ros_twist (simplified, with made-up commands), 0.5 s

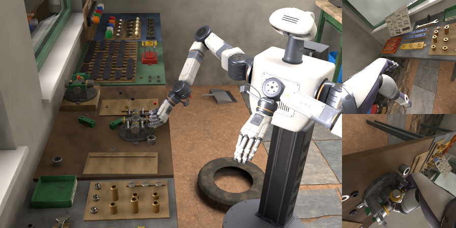R 313 -559 76, 43 -80 -42, 63 60 -50, 28, tips 15 17 124, 15 76 125, 7 43 74, -10 40 65, -22 39 59. L 476 73 302, 0 0 -100, -100 0 0, 96, tips 15 12 123, 21 -106 124, 4 -106 125, -13 -107 122, -28 -104 102. Base. Camera 1435 559 1085, -64 -56 -52, -66 75 1

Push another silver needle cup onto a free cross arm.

right_twist: {linear: {x: -0.019, y: 0.033, z: 0.111}, angular: {x: 0.00, y: 0.00, z: 0.00}}
right_gripper: {position: 0.028}
right_thumb: {thumb_x: 0.000, thumb_y: 0.000, thumb_z: 0.000}
right_index: {index_x: 0.000, index_y: 0.000, index_z: 0.000}
right_middle: {middle_x: 0.000, middle_y: 0.000, middle_z: 0.000}
right_ring: {ring_x: 0.000, ring_y: 0.000, ring_z: 0.002}
right_little: {little_x: 0.000, little_y: 0.000, little_z: 0.000}
left_twist: {linear: {x: 0.000, y: 0.000, z: 0.000}, angular: {x: 0.00, y: 0.00, z: 0.00}}
left_gripper: {position: 0.096}
left_thumb: {thumb_x: 0.000, thumb_y: 0.000, thumb_z: 0.000}
left_index: {index_x: 0.000, index_y: 0.000, index_z: 0.000}
left_middle: {middle_x: 0.000, middle_y: 0.000, middle_z: 0.000}
left_ring: {ring_x: 0.000, ring_y: 0.000, ring_z: 0.000}
left_little: {little_x: 0.000, little_y: 0.000, little_z: 0.000}
cmd_vel: {linear: {x: 0.000, y: 0.000}, angular: {z: 0.000}}
